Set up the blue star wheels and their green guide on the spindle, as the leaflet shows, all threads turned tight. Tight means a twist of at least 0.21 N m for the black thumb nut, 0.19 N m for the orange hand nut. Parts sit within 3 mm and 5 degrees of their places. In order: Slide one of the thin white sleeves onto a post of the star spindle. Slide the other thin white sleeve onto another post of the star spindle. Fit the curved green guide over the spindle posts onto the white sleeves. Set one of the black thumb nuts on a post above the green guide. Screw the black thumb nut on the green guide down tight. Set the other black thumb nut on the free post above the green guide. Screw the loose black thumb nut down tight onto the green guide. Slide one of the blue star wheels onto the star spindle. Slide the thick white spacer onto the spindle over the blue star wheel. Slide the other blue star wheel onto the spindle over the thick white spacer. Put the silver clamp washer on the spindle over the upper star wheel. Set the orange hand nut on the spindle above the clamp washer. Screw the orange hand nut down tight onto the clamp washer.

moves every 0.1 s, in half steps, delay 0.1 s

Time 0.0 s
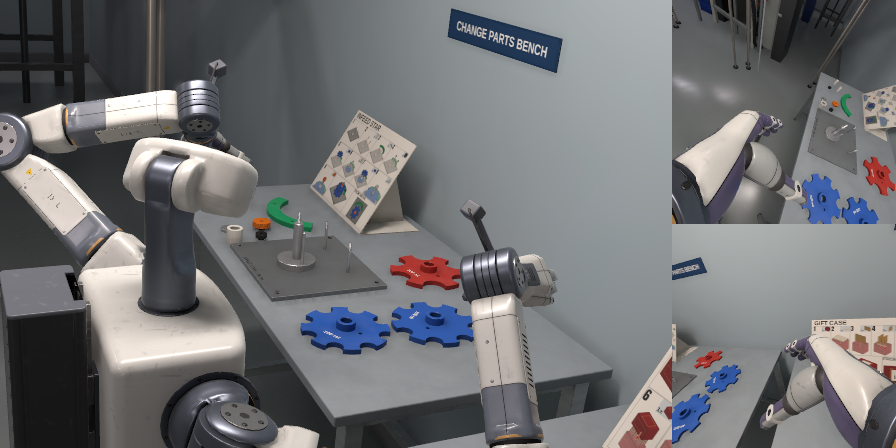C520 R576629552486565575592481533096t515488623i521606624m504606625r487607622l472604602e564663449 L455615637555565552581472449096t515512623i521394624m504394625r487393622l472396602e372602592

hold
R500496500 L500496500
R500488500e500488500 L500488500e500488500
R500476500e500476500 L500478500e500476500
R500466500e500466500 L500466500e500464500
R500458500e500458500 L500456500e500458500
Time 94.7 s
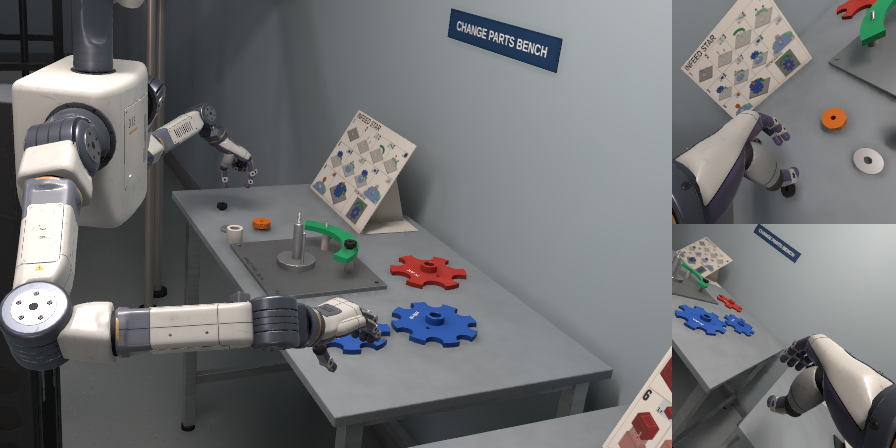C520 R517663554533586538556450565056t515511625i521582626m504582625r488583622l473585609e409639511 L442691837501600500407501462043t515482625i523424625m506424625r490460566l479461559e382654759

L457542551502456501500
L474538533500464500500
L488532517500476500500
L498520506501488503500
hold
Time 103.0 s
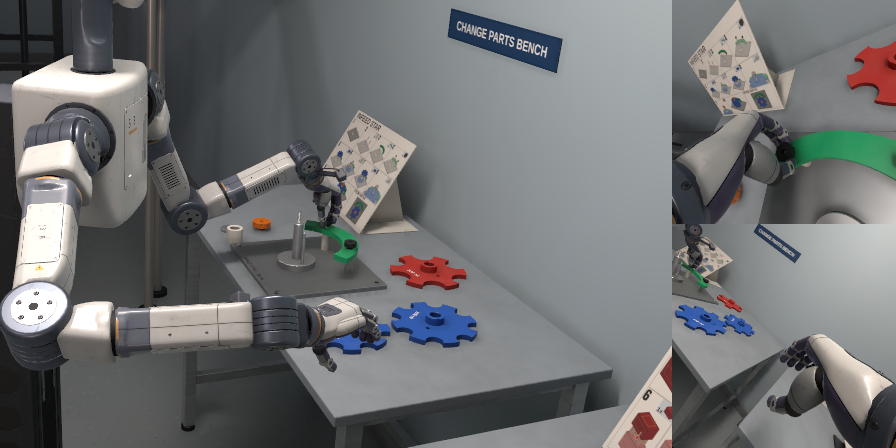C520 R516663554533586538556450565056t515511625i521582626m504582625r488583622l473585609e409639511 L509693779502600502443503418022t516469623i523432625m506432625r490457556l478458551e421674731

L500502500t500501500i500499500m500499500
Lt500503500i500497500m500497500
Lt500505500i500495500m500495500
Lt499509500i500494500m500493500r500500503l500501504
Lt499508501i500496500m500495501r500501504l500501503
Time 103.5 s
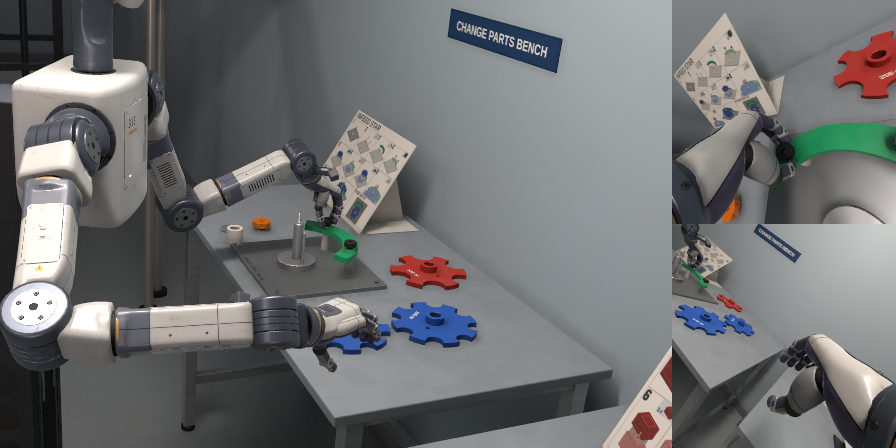C520 R517664554533586538556450565056t515511625i521582626m504582625r488583622l473585609e409639511 L509693779503600501435502424029t516473624i524429625m506428625r490457556l478458551e419674733

Li500499500m500500501r500502507l501502506
L501498498l500501503
L509494486499500502500r500500503l500500503
L515492474498500506500r500500502l500500502e516496501
L511494462498498506500r500500502
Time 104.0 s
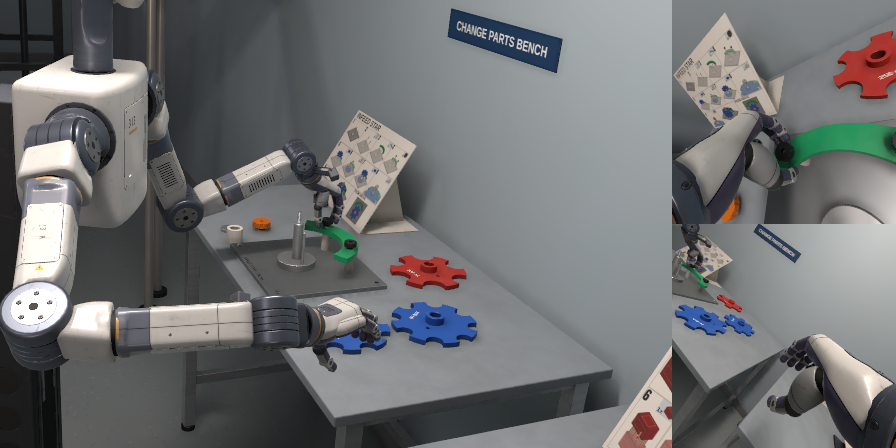C520 R516663554533586538556450565056t515511625i521582626m504582625r488583622l473585609e409639511 L510692778502600501435502424040t515481624i524426625m506426626r490459563l478460557e420674732

L500498458499496502500m501502499
L481500462500496500500l501500501
L465500473500496500500m500506498r500501501
L451500494500496500500m499508498
L446502515499494502500m498508498
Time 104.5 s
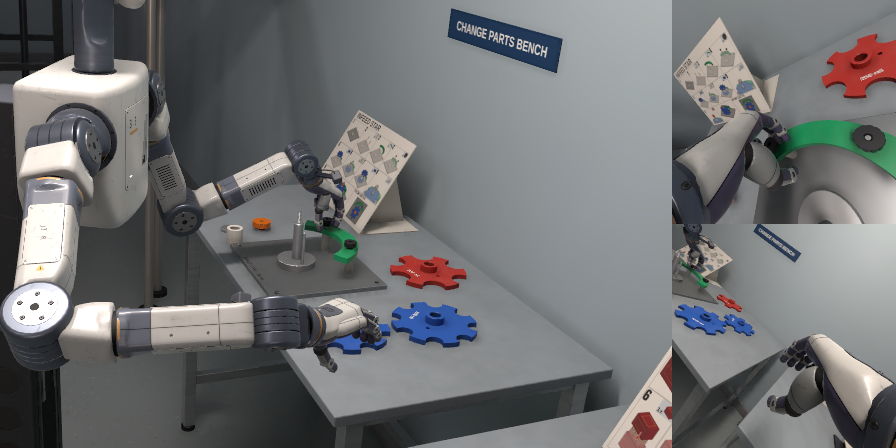C520 R517664554533586538557450565056t515511625i521582626m504582625r488583622l473585609e409639510 L509692769501600500436501423043t515481624i524426625m508421626r490459565l479460559e419676729

L451502538499494502500m498504499
L464506549499494502500m498500500
L487504550500494500500m499498501
L506504544500494500500i500494501m500497501
L511502529i501492501m501497501
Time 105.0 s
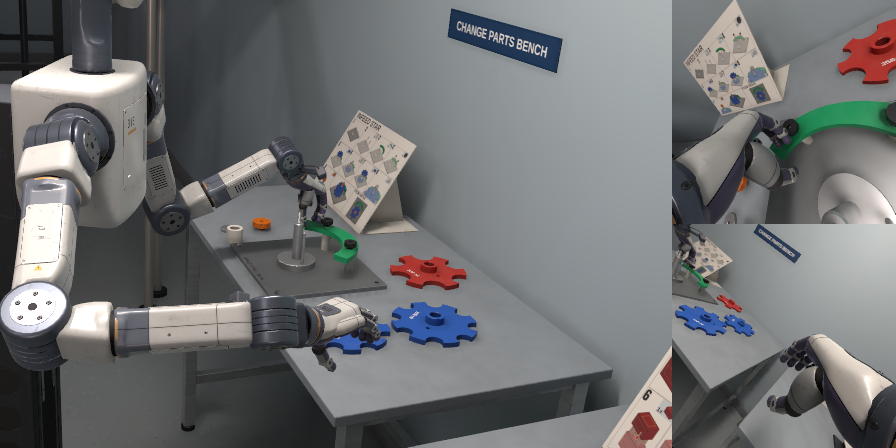C520 R516663554533586538556450565056t515511625i521582626m504582625r488583622l473585609e409640511 L499692777501600500440500420036t515481625i523431625m506428624r490460566l479460559e413676732

Li501491501
Li501494501
hold
L502500501i500501500
L520500505500498500500i500503499
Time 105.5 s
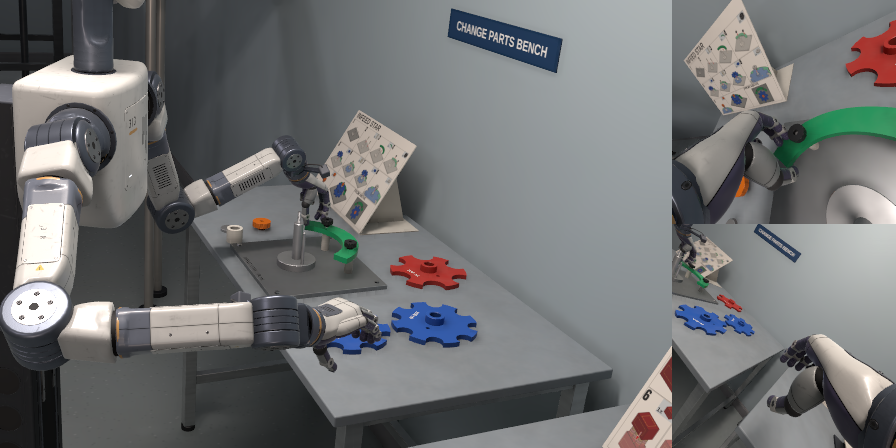C520 R516663554533586538556450565056t515511625i521582626m504582625r488583622l473585609e409640510 L500692779501600500441500419042t515481625i524422626m507426625r490460566l479460559e414675732

L539500505500496500500
L549500494500496500500i500502500
L551500475500496500500
L539500461i500502500
L525500453500496500500
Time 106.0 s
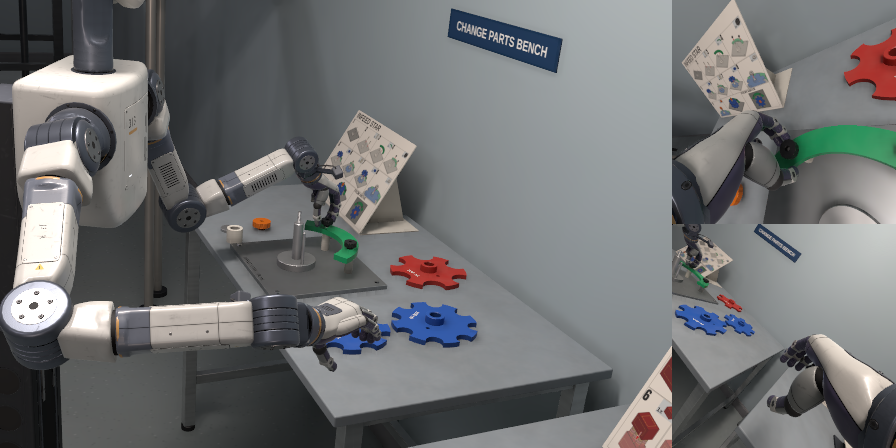C520 R517663555533586538556450566056t515511625i521582626m504582625r488583622l473585609e409639510 L509692778500600500443500418040t515481625i524425626m507426625r490460566l479460559e422674732

L502500456500496500500
L483500462500496500500
L462502476500496500500m499506499
L448502492499494502500m498508499
L444502515499494502500m498507499
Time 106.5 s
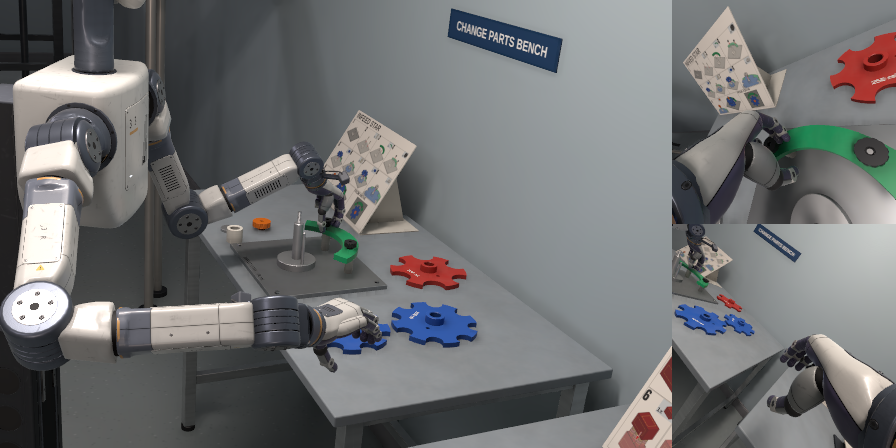C520 R517664554533586538557450565056t515511625i521582626m504582625r488583622l473585609e409639510 L509692768501600500446501416041t515481625i524426625m509423626r490460566l479460559e420677726

L445504536499492502500
L463506546m498500500
L485504550499494502500i500497500m500497500e491492525
L510504544i500493501
L531504534500494500500i501491501m501497501
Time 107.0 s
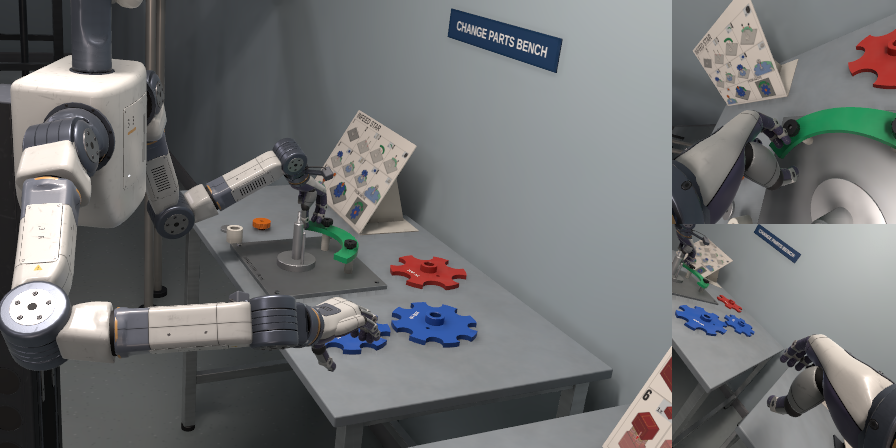C520 R516663554533586538556449565056t515511625i521582626m504582625r488583622l473585609e409640511 L499692775500600500449500414035t515481625i523432624m505429625r490460566l479460559e415677729

L545502516
L554500497500496500500i502493501
L552498478500496500500
L542500466500496500500i500501500
L521500457500496500500i499503500
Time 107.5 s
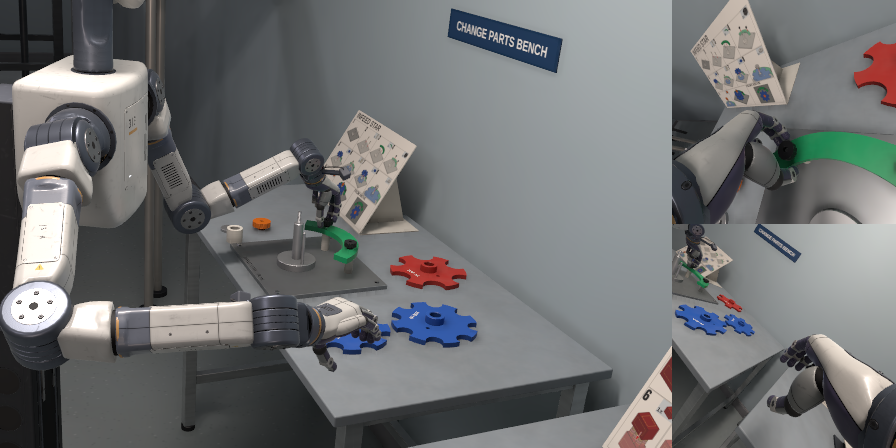C520 R517664554533586538556450565056t515511625i521582626m504582625r488583622l473585609e409640510 L510692778500600500453500412042t515481625i524422626m506425626r490460566l479460559e425674730

L503500454500496500500i499504500
L481500464500496500500m500504499
L462502476500496500500m499506498
L447502494500494500500m499507498
L442502516
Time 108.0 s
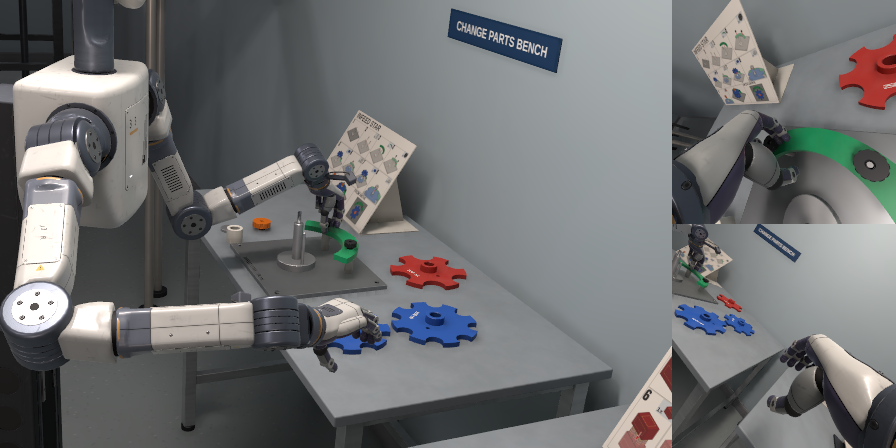C520 R517664554533586538557450565056t515511625i521582626m504582625r488583622l473585609e409639510 L510692768501600500456500410041t515481625i523426626m508424626r490460566l479460559e425676724

L448504535499494502500m498500500
L466506543499494502500m499498501
L487504549499494502500i500495500m499498501
L510504546499494502500m500497501
L531502532500494500500i501491501
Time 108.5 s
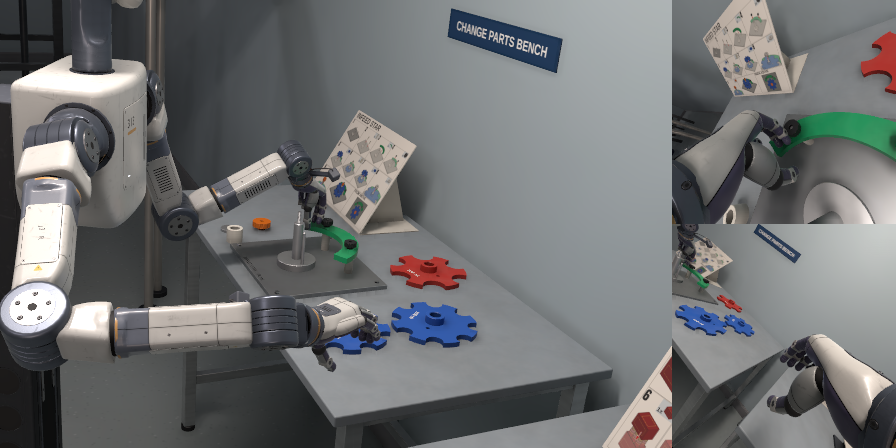C520 R516663554533586538556449565056t515511625i521582626m504582625r488583622l473585609e409640511 L500692775500600500460500408036t515481625i523432625m506427625r490460566l479460559e418677726

L547500516500496500500i502492501
L554500496500498500500
L555500481500496500500i502498500
L541500468i500502500e531492490
L523498459500496500500i499503500
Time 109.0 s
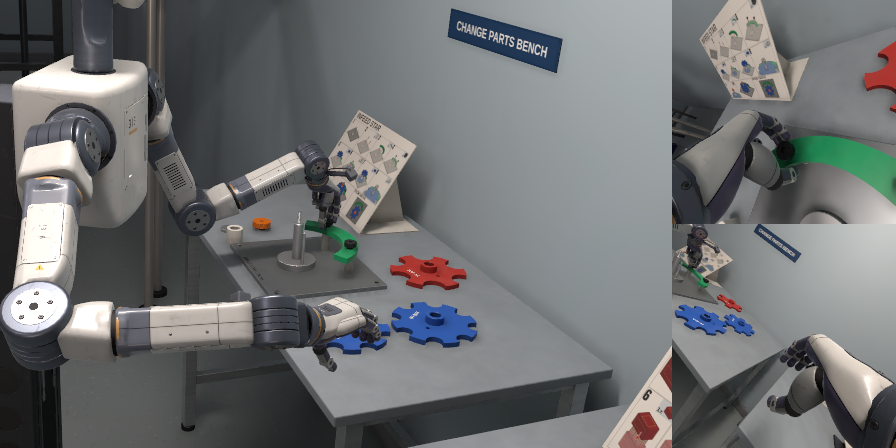C520 R517664554533586538556450565056t515511625i521582626m504582625r488583622l473585609e409640510 L511693777500600500464500407042t515481625i525422626m506424626r490460566l479460559e429674727

L500500458500496500500i499503500m500504499
L481500464500494500500m500505499
L460500476m500507499
L444502491500494500500m498508499
L440502515m498505499
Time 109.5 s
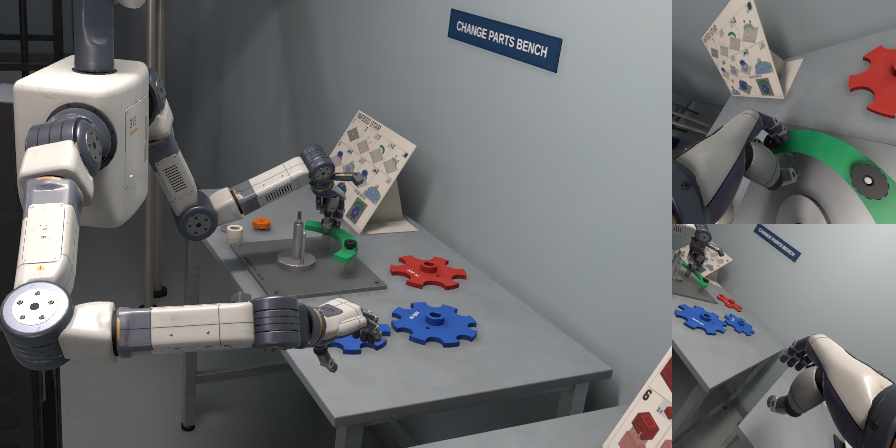C520 R517664554533586538557450565056t515511625i521582626m504582625r488583622l473585609e409639510 L511692768500600500466500406041t515481625i524425626m509424626r490460566l479460559e428675723

L447504532499494502500
L468504544499494502500i500499500m499498500
L487504549499494502500m500497500
L512504544500494500500i500493501m500497501
L532504535500496500500i501491501
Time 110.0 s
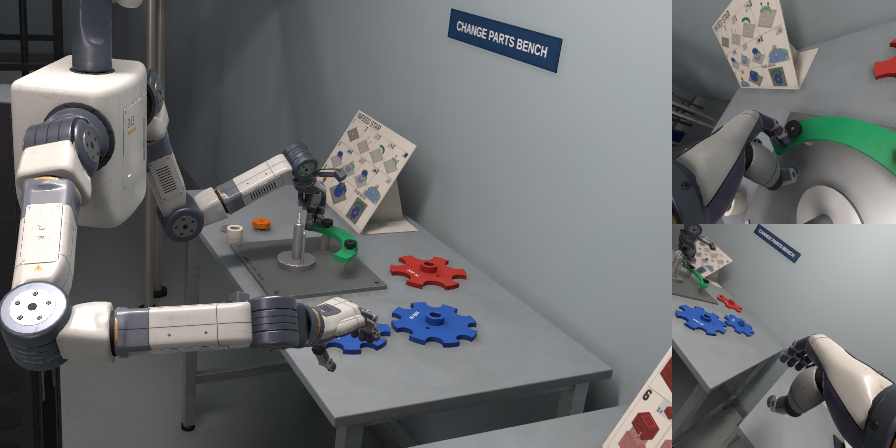C520 R516663554533586538556449565056t515511625i521582626m504582625r488583622l473585609e409639511 L501692774500600500471500404036t515481625i523432625m506427625r490460566l479460559e421677725

L543504523i501492501
L544502513i502494500
L528502505500500500500i501499500
Li500502500
Li500504500
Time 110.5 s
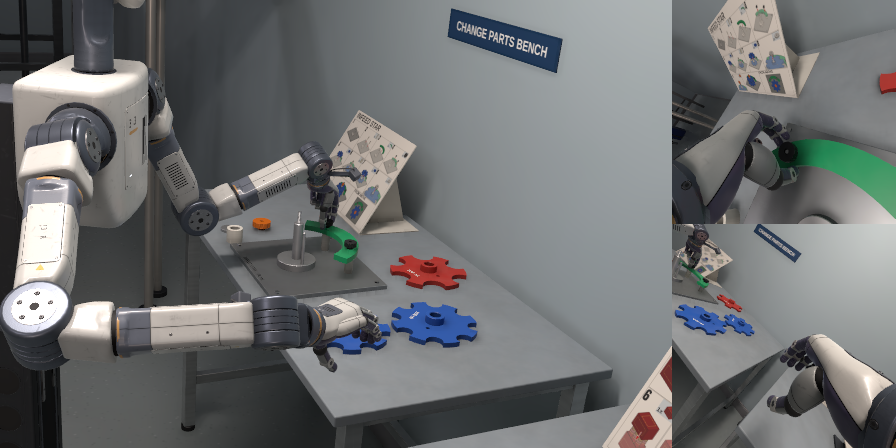C520 R517664554533586538556450565056t515511625i521582626m504582625r488583622l473585609e409639510 L510693780500600500472500404042t515481625i524422626m506426626r490460566l479460559e430673727

hold
hold
hold
Lt500495500i500506500m500506500
hold
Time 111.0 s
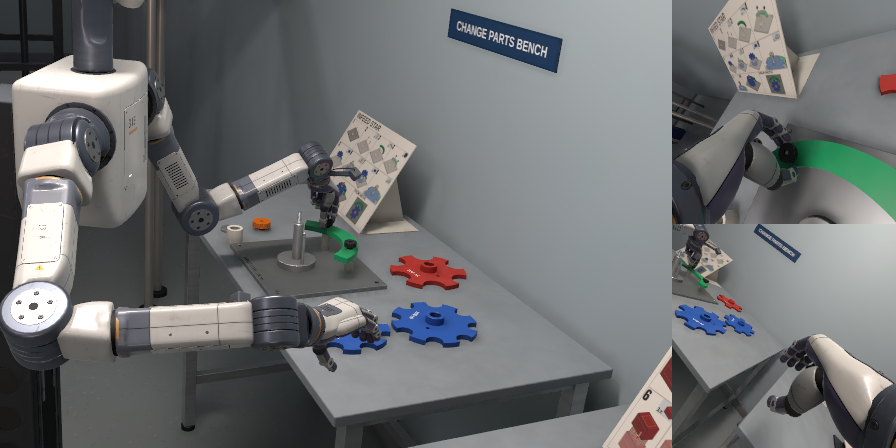C520 R517663554533586538556450565056t515511625i521582626m504582625r488583622l473585609e409639511 L509693780500600500472500404040t515481625i524426626m506426626r490460566l479460559e429673727

L500500500t500495500i500506500m500506500
Lt500495500i500506500m500506500
Lt500496500i500506500m500506500
Lt500495500i499501500m500503500
Lt501490497i499506498m500505497r500500499
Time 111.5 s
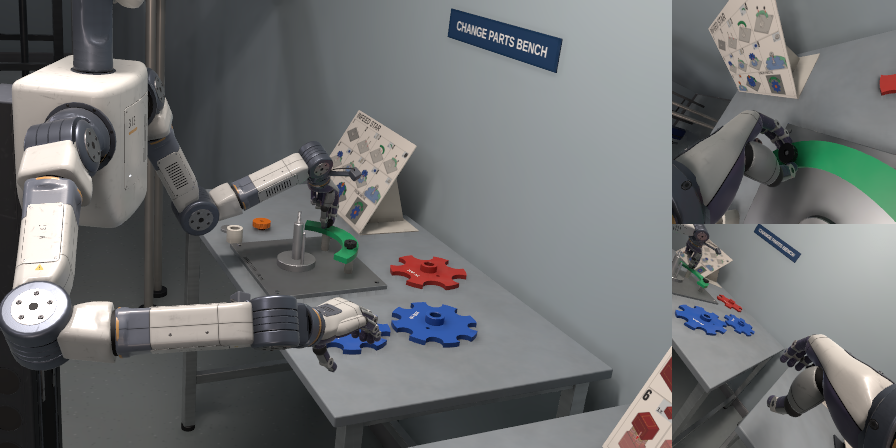C520 R517663554533586538556450565056t515511625i521582626m504582625r488583622l473585609e409639511 L509693780500600500473500404026t515475625i525434626m506434626r490460566l479460559e429673727

Lt502480494i498510497m499509496r500500497l500500498
Lt503473490i498515495m499513494
Lt502474491r500500497l501500497
L500500500500516500500t502474491i498515495m500514494r500500497
L500500500500548500500l501499498e459500532
L500500500500580500500r500500497l500500498
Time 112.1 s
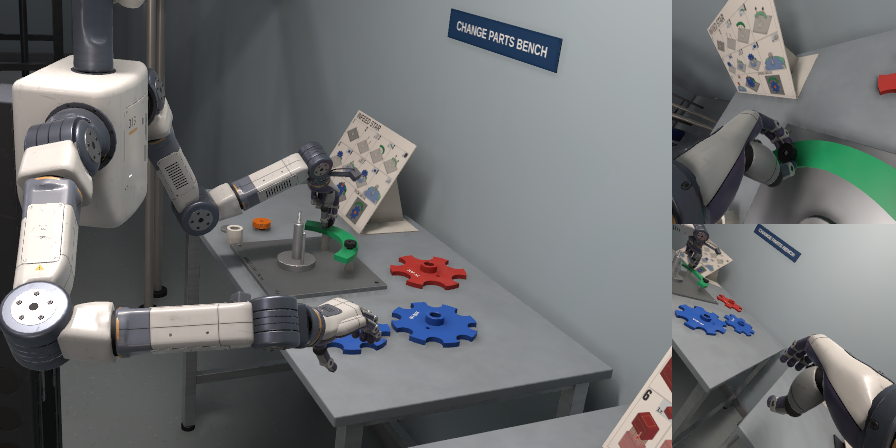C520 R517664554533586538556450565056t515511625i521582626m504582625r488583622l473585609e409639510 L509693780500600500469500405023t515472624i524435625m506435625r490460562l479460556e429674728

L500500500500600500500
L500500500498608499500r500499497l500500498
L500500500498612499500
L499500497498612499500
L499500497499610497500t499474491m499513495r500499498l500499498e494450566
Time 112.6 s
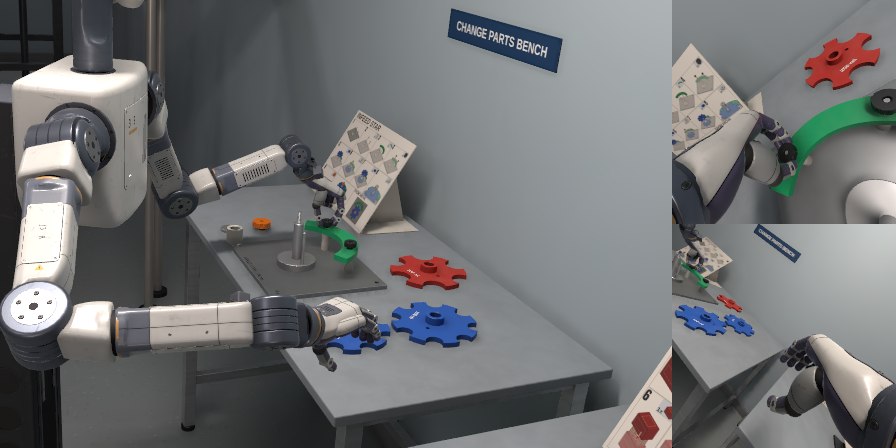C520 R516663554533586538556450565056t515511625i521582626m504582625r488583622l473585609e409639511 L509693780499600500408499462023t517472624i524435625m506435625r490460558l479460553e413668745

L499498497499594497500
L499498496499558497500
L498498495498528499500t494474491i498516495m501510496r499499499l500499499
L498498493
Lt493475491i498517495r500498499
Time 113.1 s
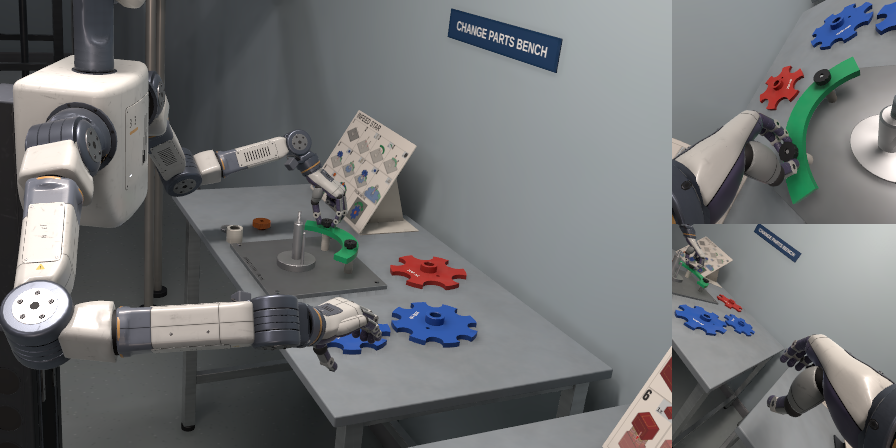C520 R517663555533586538556450566056t515511625i521582626m504582625r488583622l473585609e409640511 L510693781500600500403500525021t520472624i524433626m505438625r490458556l478459551e414659755

hold
hold
L497498490500538500500
L497498490500570500500
L496498492499562502500t494476491
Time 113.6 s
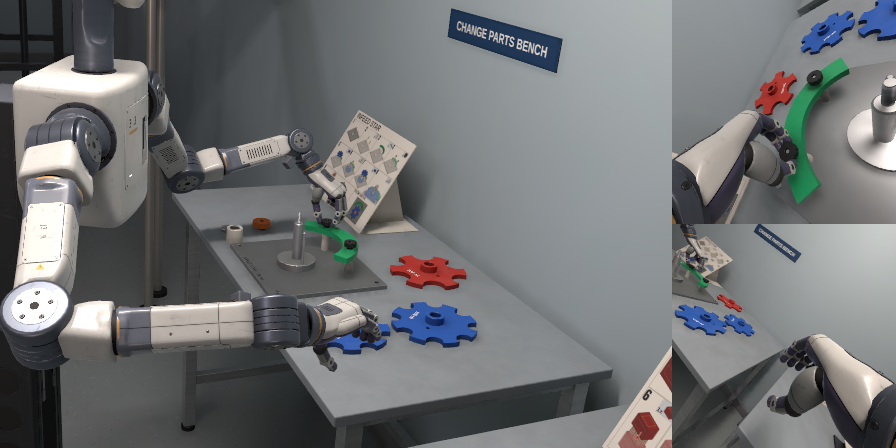C520 R517663555533586538556450566056t515511625i521582626m504582625r488583622l473585609e409639511 L510693781501600501409501541021t518471624i524433626m506438625r490457555l478458551e416658757

L495498490499536502500
L493498489499518502500i498518494m500507497
hold
hold
L495498490499540502500
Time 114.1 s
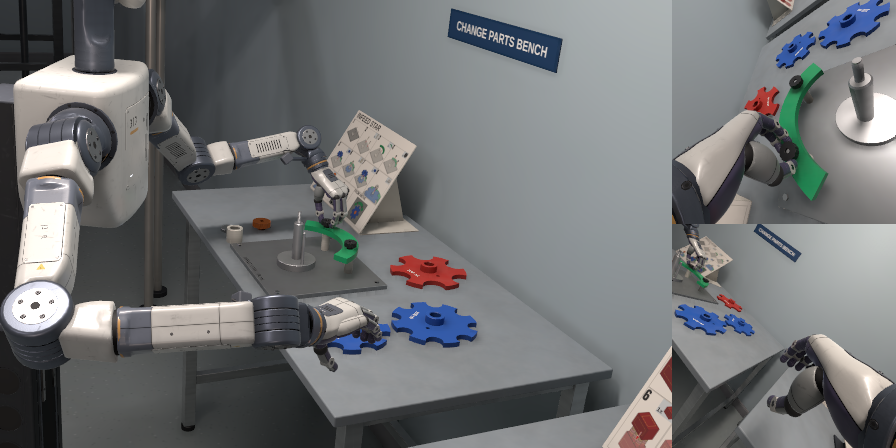C520 R517664555533587538557450566056t515511625i521582626m504582625r488583622l473585609e409639510 L510693781501600500420500560020t517471624i524433626m505439625r490457555l478458551e422653759

L494498492499570502500t493476491
L494498492499562502500
L493498491499538502500
L490498492499518502500t491475490m501504497
L490498492499510502500
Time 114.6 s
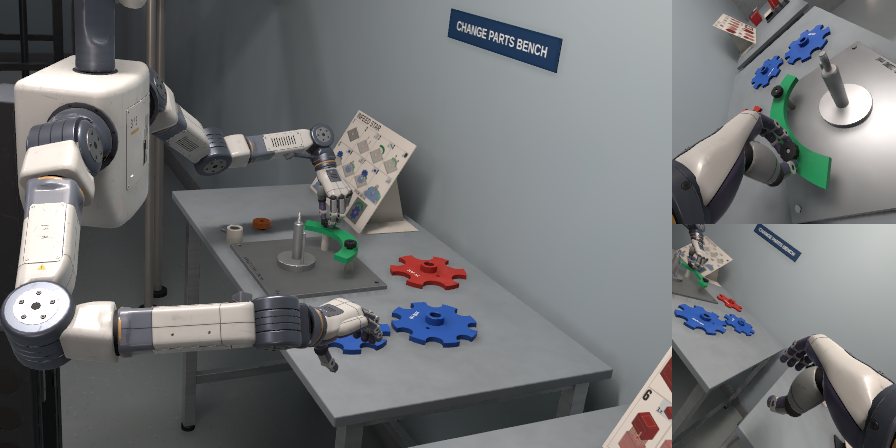C520 R517664555533587538557450566056t515511625i521582626m504582625r488583622l473585609e409639510 L511693781501600500447500585020t518472624i523432626m505441624r490457555l478458551e431646761

hold
hold
L491498490499540502500t490475490m501504498
L490500492499572502500
L490498492499564502500
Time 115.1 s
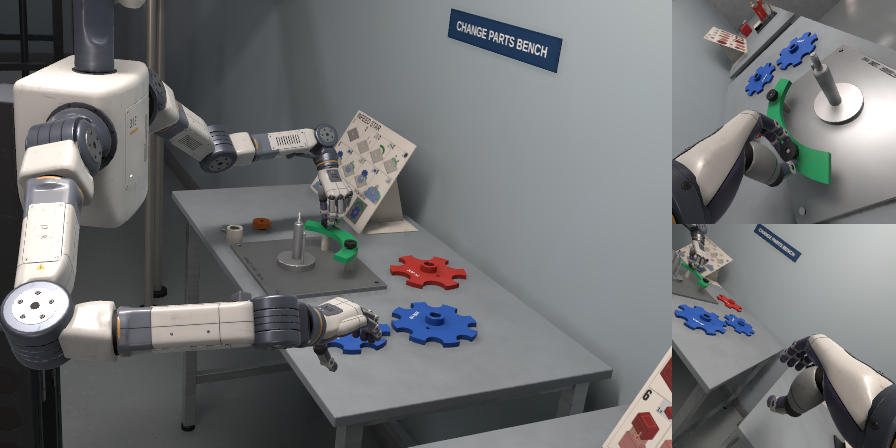C520 R517663555533587538557450566056t515511625i521582626m504582625r488583622l473585609e409639510 L511693781501600500462500593021t518472624i523432626m505440624r490457555l478458551e435644761

L487498494501538504500t494476491i498522493m501505498
L485496495501518503500t511479493i497518495m500507497
L483496500501508503500i497516495
Lt515485496i497516496m500505498
Lt514484495i497517495m500505498
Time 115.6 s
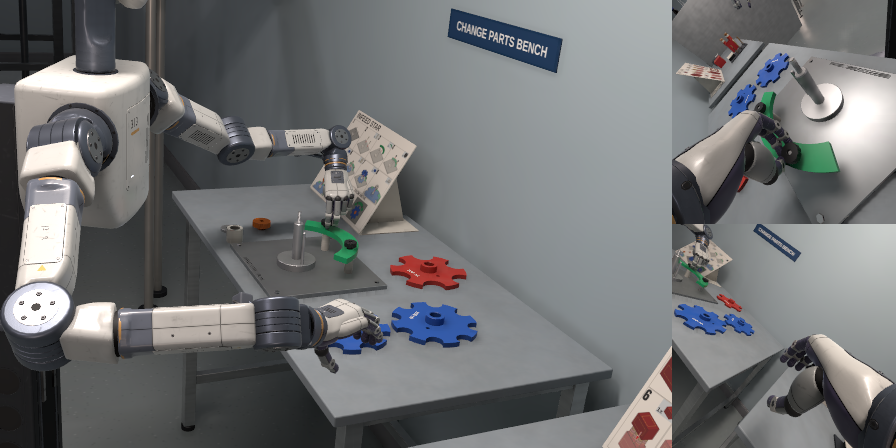C520 R517664554533587538557450565056t515511625i521582626m504582625r488583622l473585609e409639510 L512693779502600500485500599004t503460620i524436625m505446622r490457555l478458551e445637758

hold
Lt512492498i498511496m500499499r499501502l500501501
Lt511508503i500499499m501487502r500502506l501502505
Lt511519504i500490499m501484502r500502509l500501506
Lt512521504i500490499m501481503r500502507l501502507
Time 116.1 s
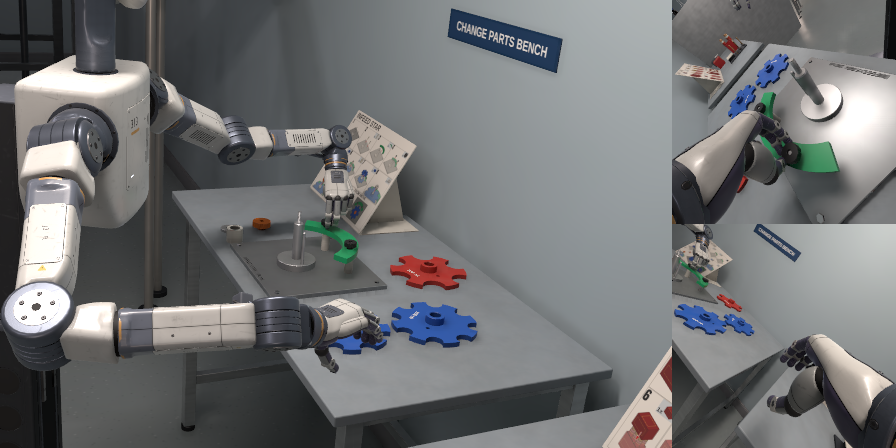C520 R517664554533587538557450565056t515511625i521582626m504582625r488583622l473585609e409639510 L511693779501600500486500599011t503464621i524435626m506440623r490459559l478460554e446637758

Lt511517502i500491499m500488501r500501505
Lt506507500i500497500r500500502
Lt502501500m500499500r500500501l500500501
L503502499500494500500t500498500
L500500500500460500500
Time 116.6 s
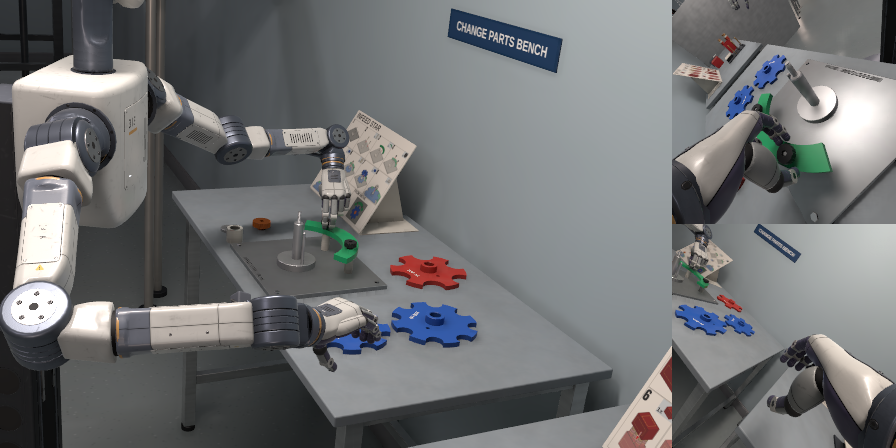C520 R517664554533586538556450565056t515511625i521582626m504582625r488583622l473585609e409639511 L509693780500600500485500599042t516483624i524425625m506425625r490460566l479461559e445637759

L497500501500422500500
L497498501500400500500
L498498499498392499500e392568494
L500500500498388499500
L500500500501388498500
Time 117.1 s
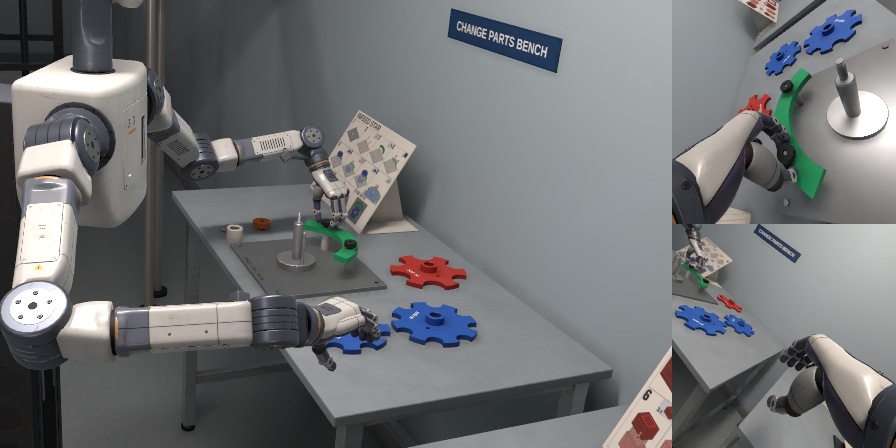C520 R516663554533586538556450565056t515511625i521582626m504582625r488583622l473585609e409639511 L509693780499600500422499562041t515481624i524426625m506426625r490460566l478461559e424650760

L501500498501388498500e437556461
L501500498501388498500
L502500501501390498500e489554441
L502500501500392500500
L503500499500424500500
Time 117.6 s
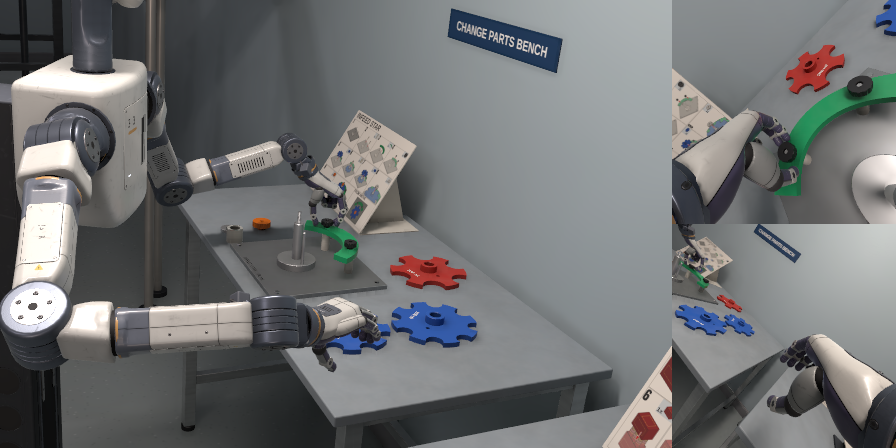C520 R516663554533586538556450565056t515511625i521582626m504582625r488583622l473585609e409639511 L509693780500600500405500468041t515481624i524426625m506426625r490460566l478461559e410665750

hold
L502500501502494501500
hold
Lt500497500i500503500m500503500
Lt500496500i500504500m500505500
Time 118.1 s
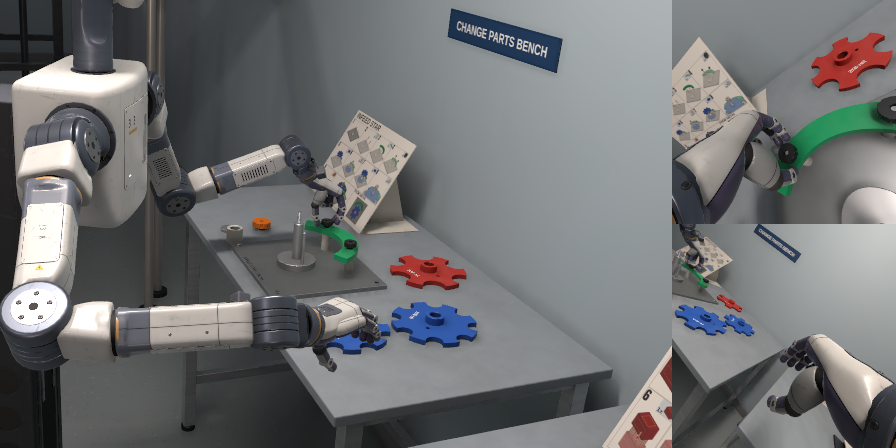C520 R516663554533586538556450565056t515511625i521582626m504582625r488583622l473585609e409639511 L509693780501600500416500446040t515481624i524426625m506426625r490460566l478461559e413669744

Lt500496500i500504500
Lt500496500i500504500m500505500
Lt500497500i500504500m500505500
Lt500497500i500504500m500505500
Lt500497500i500504500m500499500
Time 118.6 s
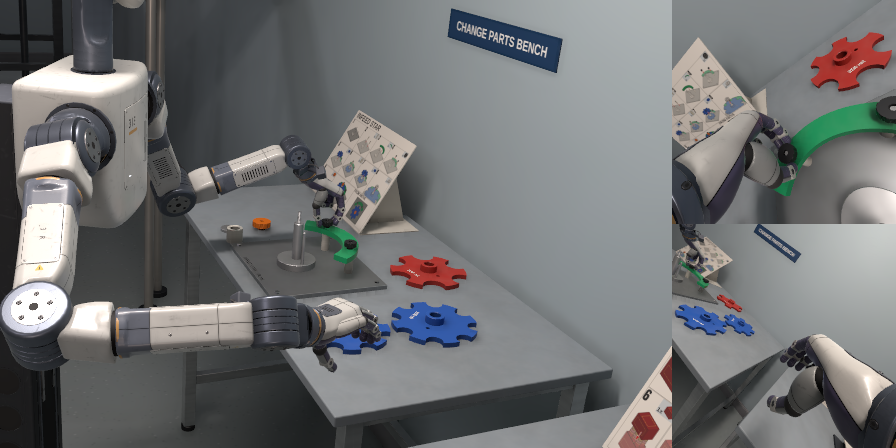C520 R517663554533586538556450565056t515511625i521582626m504582625r488583622l473585609e409639510 L510693780500600500416500446028t515475624i524432625m506433626r490460566l478461559e413669744

Lt500496500i500499500
Lt500498500i500501500m500503499
L498500499t501490498i499506499m500508498r500500498l500500498
Lt501489497i499508498m500509498r500500497l501500497
L500502500500522500500t501488497i499508498
L498500499500550500500t501485496i499509498m500509497r500500497l501499497
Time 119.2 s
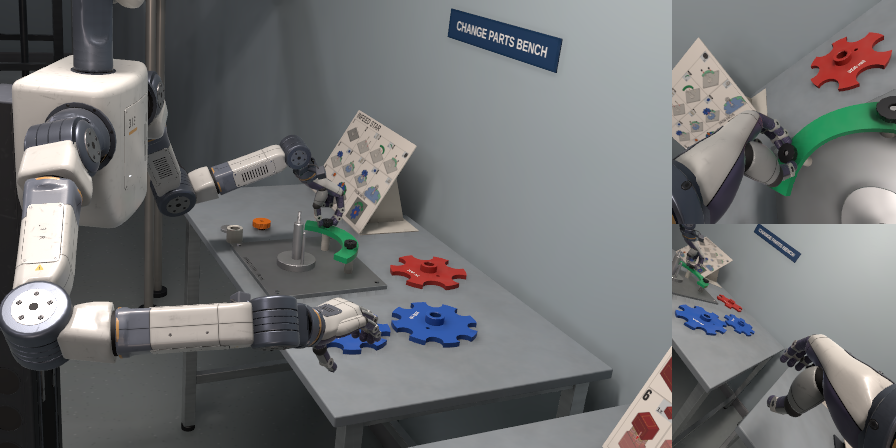C520 R517664554533586538556450565056t515511625i521582626m504582625r488583622l473585609e409639510 L510693780500600500416500446025t515473624i524433625m506434625r490460564l479461558e413669744

L498500499500574500500t501482494i499509497m499510496r500500497
L498500499500588500500t499480494i498511497m499511496l501499498e495460551
L500500500500588500500t497479492i498512496m500512495r500500497l500500498
L501500498498576499500t493479492i498514495l500500498
L499500496498554499500t489479492r500499497l500500498
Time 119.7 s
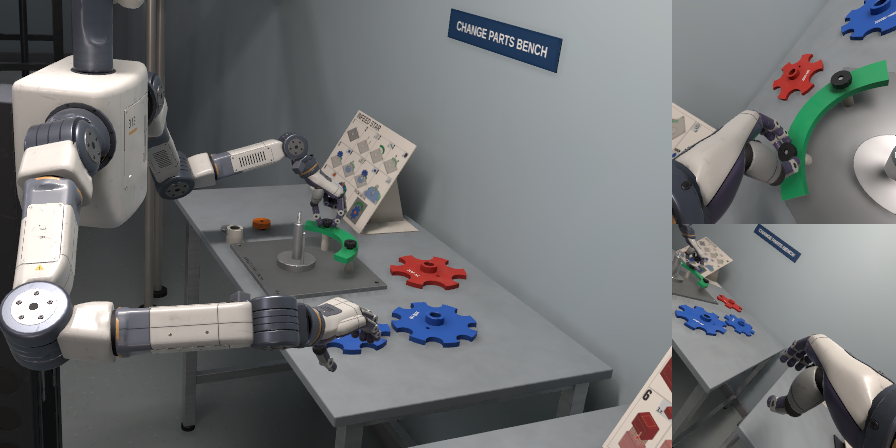C520 R517663555533586538556450565056t515511625i521582626m504582625r488583622l473585609e409640510 L509693780500600501400500506020t525470623i523433625m505437625r490460560l479460554e411660755

L498498495498534499500t485480493i499515496m501508497l500499498
Lt482480492m501507497
L496498492500508500500t480479492i500516495r499499499
hold
Lt490479492m501506497r500499499l500499499
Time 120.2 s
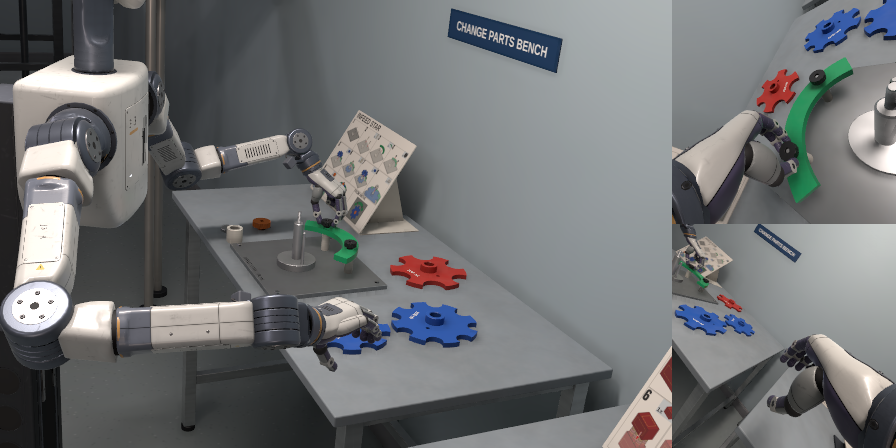C520 R517663555533586538556450566056t515511625i521582626m504582625r488583622l473585609e409640510 L510693781501600500405501531021t519471623i522431626m505438624r490459557l479459552e414657758

L499498491499506502500
L499500491499532502500
L498500489500564500500t490479492r500499499
L498498489498566499500
L496498488497544501500t504477492i498518495m501509496
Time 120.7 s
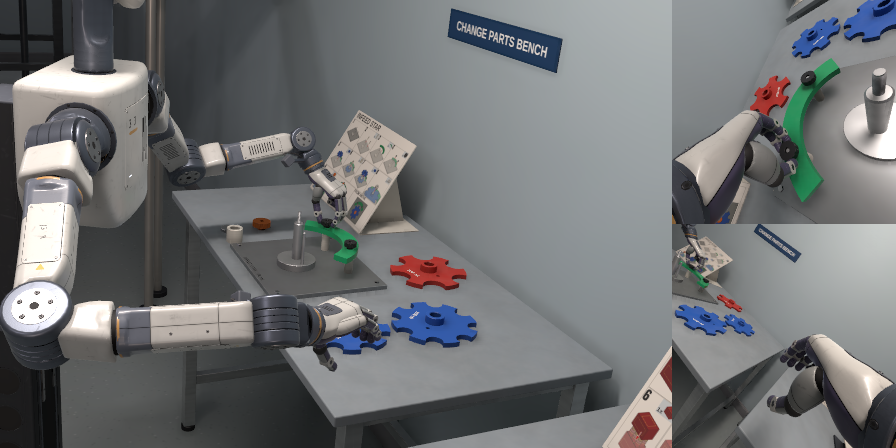C520 R517663555533586538556450566056t515511625i521582626m504582625r488583622l473585609e409640510 L510693781501600501413500549019t513469623i524431625m505440624r490458556l478458551e418653760

L492496487499522502500t512480494
Lt511485495m500506498
Lt510484495i498517496
hold
Lt509485495i498515496
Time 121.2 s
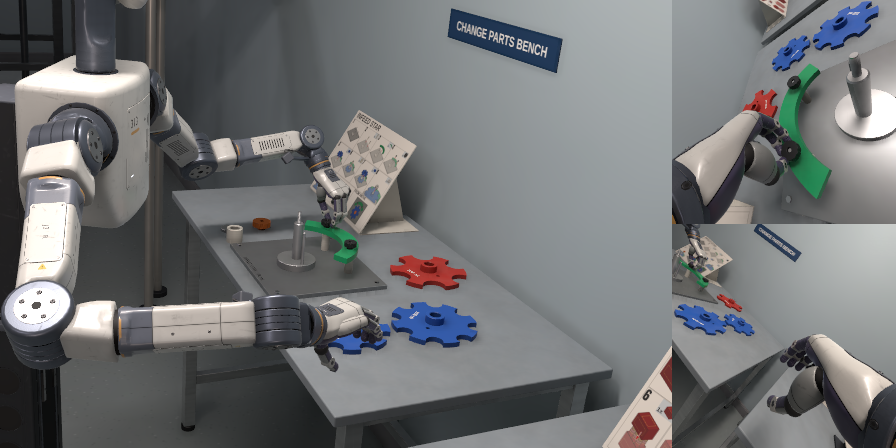C520 R517664555533587538557450566056t515511625i521582626m504582625r488583622l473585609e409640510 L511693781501600500424501565008t506462621i524433625m506445623r490457556l478458551e423650761

Lt504494498i499506498m500502499
Lt500501500i500499500m500499500
Lt500503500i500497500m500497500
Lt501505500i500496499m500495499
Lt505513502i500491499m501484500r500500503l500501503
Lt509516503i500491499m501481501r500501503
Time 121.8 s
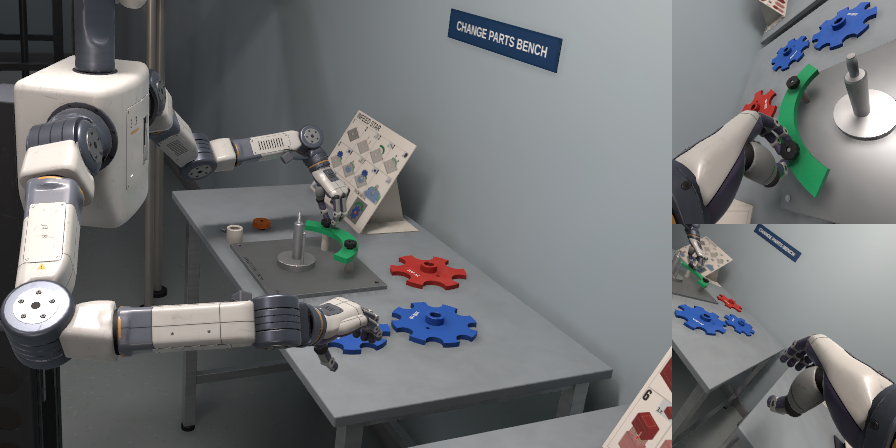C520 R517663555533587538556450566056t515511625i521582626m504582625r488583622l473585609e409640510 L510693782501600501424500565017t506466621i524428625m505442623r490457556l478458551e422650761

Lt507512503i500495500m502480502r500502507l501502506
Lt505505502i500503501m502491502r500501504l500501503
Lm501501501l501502503
Li500504500r500500502l501501503
Lm499504500
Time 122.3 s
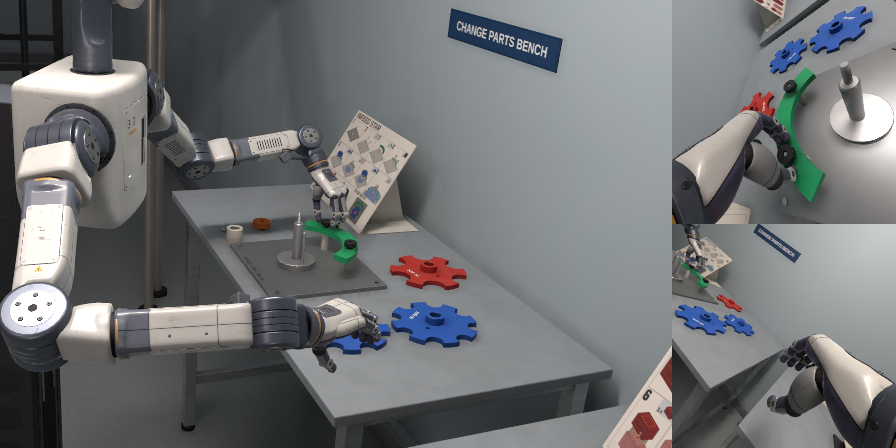C520 R517664554533586538556450565056t515511625i521582626m504582625r488583622l473585609e409640510 L509693780500600500424500566040t514480625i524425626m507424625r490459562l479461557e422651761

Lr500500502l500500502
Lm500501500r500500502
Ll500500501
L501496498500498500500t500509500i500491500m500491500
L501482496497494501500r500501501
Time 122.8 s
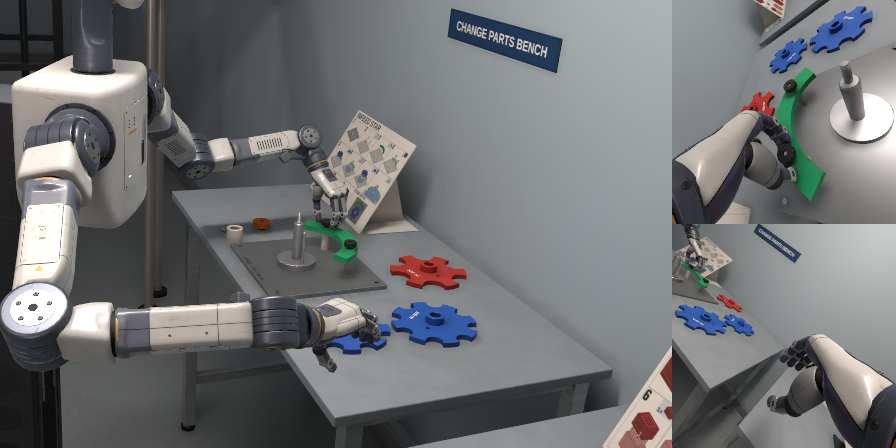C520 R516664554533586538556450565056t515511625i521582626m504582625r488583622l473585609e409640510 L509693780500600500424500565039t515480625i524426625m506426625r490459565l479461559e422651761

L502468488497488503500
L502462469494480504500
L504468446492472506500
L505476430489466507500
L505486419487464506500
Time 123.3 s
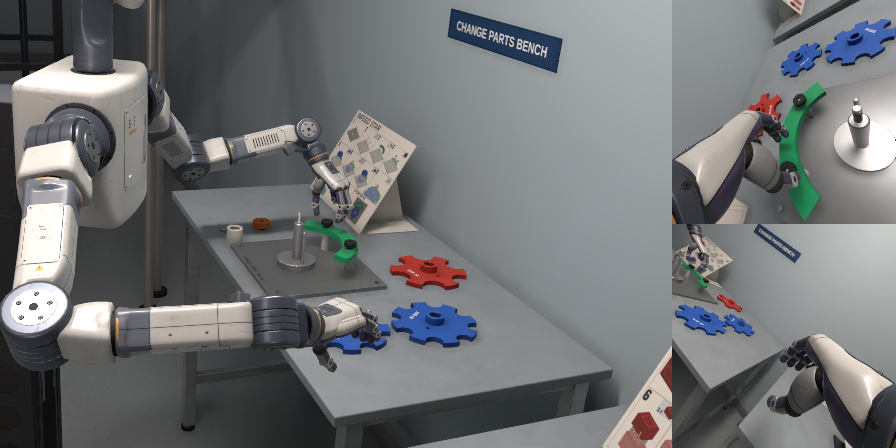C520 R516663554533586538556450565056t515511625i521582626m504582625r488583622l473585609e409640510 L510685771497600495414500552056t514488625i524418625m506418625r490460566l479461560e419652761

L505492413488464504500
L506498409488466504500e485542463
L507500407488466504500e490542456
L506504405486464504500
L506508405487464502500
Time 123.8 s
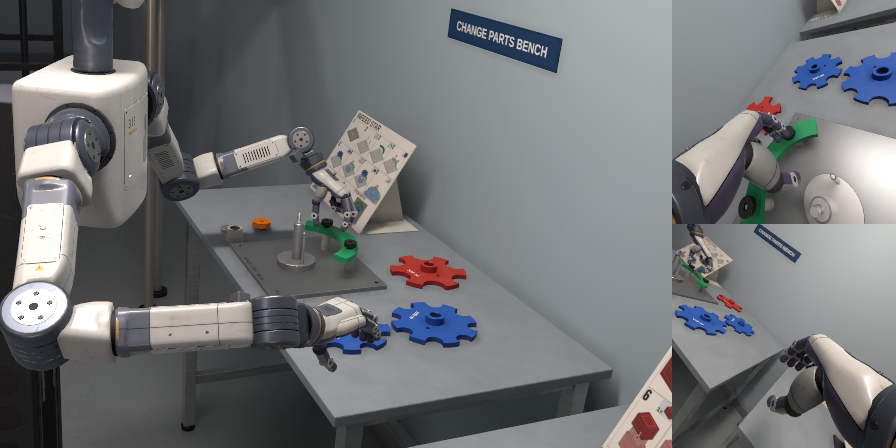C520 R517663554533586538556450565056t515511625i521582626m504582625r488583622l473585609e409639510 L511684748496599483402500522056t514489625i524418625m506418625r490460566l479461560e414662753

L506510403487466502500
L506512403487466502500
L507514401487464500500
L507516401488464498500
L505516400486464497500e495544410
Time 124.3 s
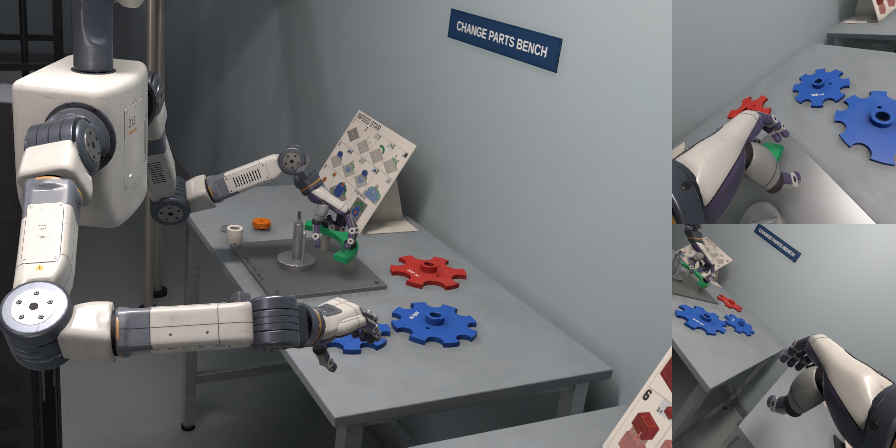C520 R517664554533586538556450565056t515511625i521582626m504582625r488583622l473585609e409639511 L513687719504596471401500487056t514489625i524418625m506418625r490460566l479461560e412675734

L505518400486464497500
L506520403488466498500
L507522401489466496500e489522427
L507524405489466494500e489512458
L506528409489464494500e491506476
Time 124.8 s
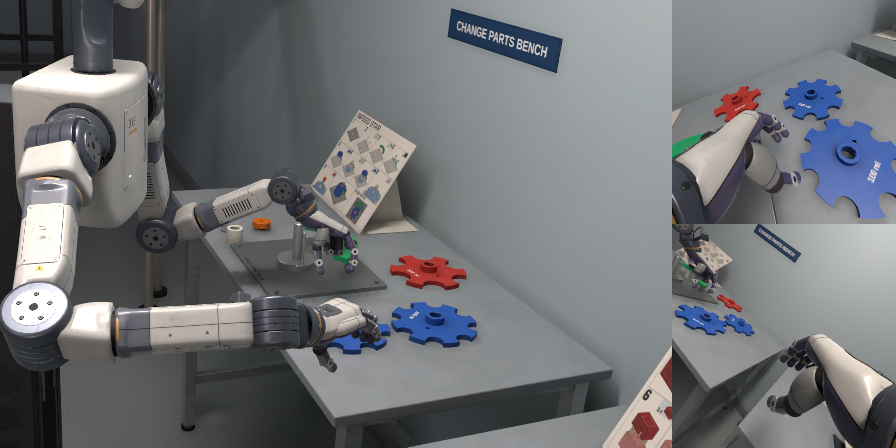C520 R517664554533586538556450565056t515511625i521582626m504582625r488583622l473585609e409639510 L515692696516592464409500459056t514489625i524418625m506418625r490460566l479461560e410682716

L507528413489466494500e499504478
L508530420489466494500e504504476
L509528437491470495500e506504477
L506524458493478495500e504502482
L505516479495488496500e503500492
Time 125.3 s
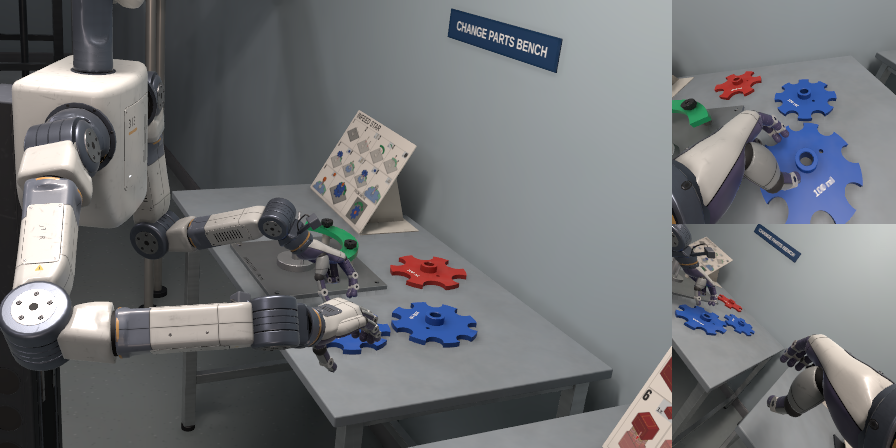C520 R517664554533586538556450565056t515511625i521582626m504582625r488583622l473585609e409639510 L518699676532588464424500434056t514489625i524418625m506418625r490460566l479461560e410683709

L503508492499494497500e504498506
Le506498513
hold
hold
hold
